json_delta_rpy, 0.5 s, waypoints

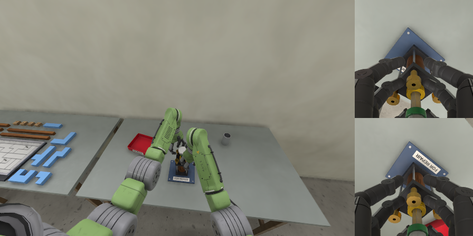R 515 -22 177, 9 7 -99, -62 78 0, 28, tips 19 -22 147, 18 22 147, -18 23 147, -18 -23 147. L 605 61 176, -9 -7 -99, 62 -78 0, 27, tips 18 22 146, 18 -21 146, -18 -22 146, -18 22 147. Base. Camera 120 8 844, 76 7 -64, 10 -100 0

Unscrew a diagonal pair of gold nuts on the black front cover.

{"right": {"position": {"x": -2.3, "y": 4.8, "z": -0.1}, "rotation": {"roll": 0.0, "pitch": 0.0, "yaw": -17.0}, "grip": 0.11, "thumb": {"thumb_x": 0.0, "thumb_y": 7.0, "thumb_z": -1.0}, "index": {"index_x": 0.0, "index_y": -8.7, "index_z": -1.0}, "middle": {"middle_x": 0.0, "middle_y": -9.9, "middle_z": -1.8}, "ring": {"ring_x": 0.0, "ring_y": 10.3, "ring_z": -1.4}}, "left": {"position": {"x": 2.9, "y": -4.8, "z": 0.4}, "rotation": {"roll": 0.1, "pitch": -0.1, "yaw": -17.1}, "grip": 0.09, "thumb": {"thumb_x": 0.0, "thumb_y": -8.2, "thumb_z": -2.0}, "index": {"index_x": 0.0, "index_y": 10.0, "index_z": -2.1}, "middle": {"middle_x": 0.0, "middle_y": 11.0, "middle_z": -2.4}, "ring": {"ring_x": 0.0, "ring_y": -11.6, "ring_z": -2.7}}, "base": {"forward": 0.1, "left": 0.0, "turn_left": 0.0}}
